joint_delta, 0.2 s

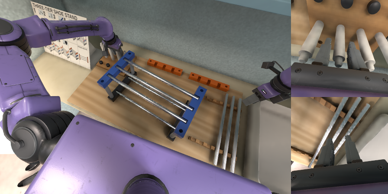R joints 151 57 21 111 90 83 -29, 460 -342 174, -1 0 -100, 59 -81 0, 27. L joints 119 56 41 89 -62 -63 38, 587 380 98, 25 -2 -97, 8 100 1, 38. Torso joints 739. Base. Head 20 64. Camera 108 21 634, 41 15 -90, 34 -94 0

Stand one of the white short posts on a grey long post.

L500501500500500501497462 B500500500
